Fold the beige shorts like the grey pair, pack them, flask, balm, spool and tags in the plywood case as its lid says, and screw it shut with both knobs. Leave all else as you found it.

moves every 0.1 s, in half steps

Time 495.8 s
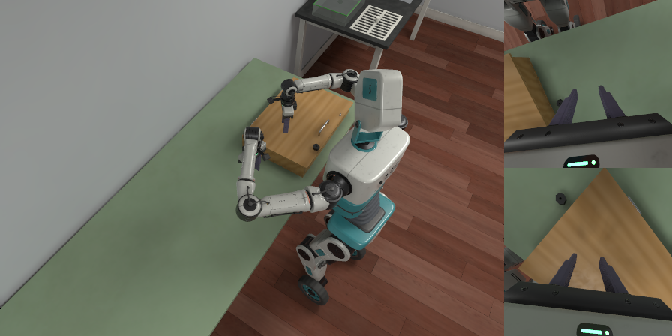C554 R542867576501600500493500600056e615806596 L500855496501600501437501422052e498803423

R436512462498490501500 L439500465498472501500e508500468
R435514460499492503500 L439500465498472501500e508500473
R435514460501492502500 L442500466500472500500
R438514461501492502500 L443500468501474502500
R444512465501492502500 L448502470501478502500
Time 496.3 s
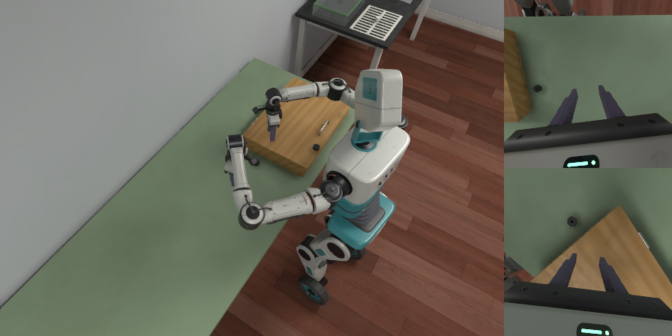C554 R526871566501600500486501599056e599807582 L485855487501600501457501410052e500804415

R456510473501494502500 L460500478500482500500
R468506481501496502500 L471498484498486501500
R483504490 L485500491
hold
hold
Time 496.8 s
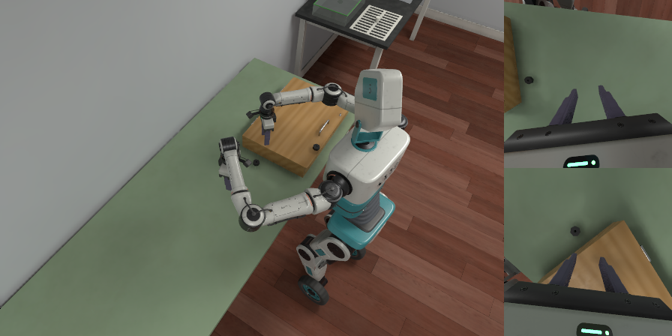C554 R518872561500600500482500598056e592808575 L479855483500600500467500406052e501804414

hold
B500500501
B500500511
B500500528
L499500498 B500500542
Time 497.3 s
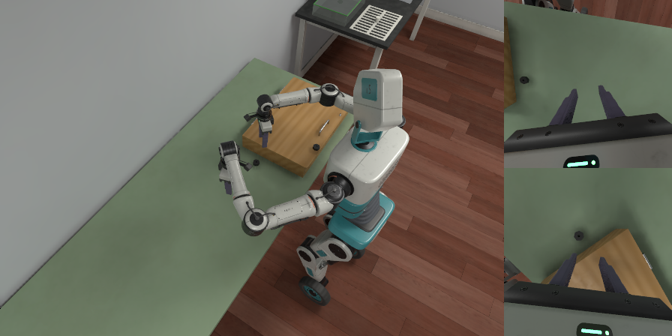C554 R514872555500600500477500597056e589808574 L479855475500600500472500404052e504804409

R498500496 L498500496502498499500 B500500545
B500500536
L501500502500500500500 B500500518
R500500504
hold
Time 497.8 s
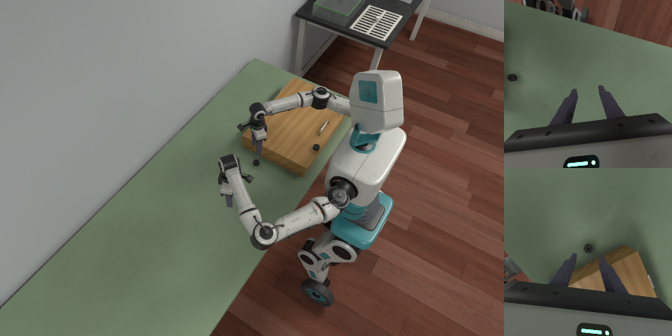C554 R507872546500600500468500595056e578808569 L479855463500600501481501402052e512804396

hold
L500500500
hold
hold
R500510500500496500500
R499522498500492500500
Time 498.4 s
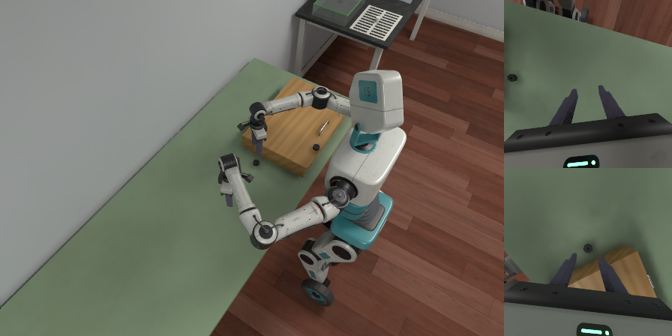C554 R507873546500600500467500594056e579808569 L479855463500600500481500402052e511804397

R499534498500488500500
R499540498500484500500
R499544498500480500500
R499546498500480500500
R499546498500480500500
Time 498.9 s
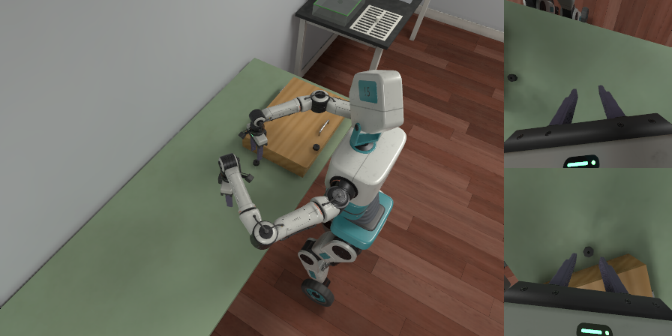C554 R507883545500600500454500589056e578814569 L479855463500600500481500402052e511804397

R500542500500480500500
R500540500
R500538500
R500538500
R500536500
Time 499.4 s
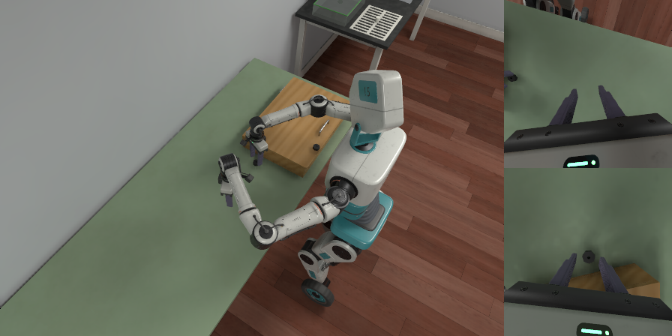C554 R507895545500600500445500584056e578820567 L479855463500600500481500402052e511804397

R500532500
R498526501
R500520500
R500516500
R500508500
